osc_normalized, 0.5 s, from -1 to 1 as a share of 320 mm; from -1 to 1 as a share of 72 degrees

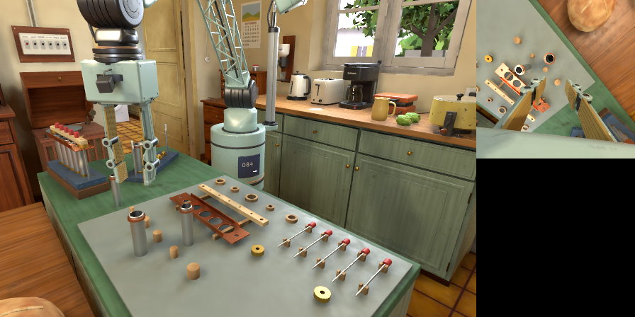R 682 -589 178, -2 1 -100, -58 -82 1, 55. Base. Camera 1318 -637 426, -85 41 -34, 44 90 0

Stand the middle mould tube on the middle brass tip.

[0.178, -0.033, -0.096, 0.001, 0.005, 0.009, 0.37, 0.000, 0.000, 0.000]
